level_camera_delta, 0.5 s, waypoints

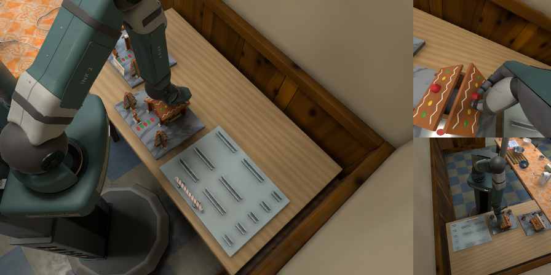R -50 865 579, -29 95 15, 89 21 42, 6, tips 15 32 124, 16 59 126, 6 45 63. Base. Camera 998, 7 89 45, 100 -8 0

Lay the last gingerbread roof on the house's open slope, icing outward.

R497516505499497500494t501511497i502488496m500500500 B500500500
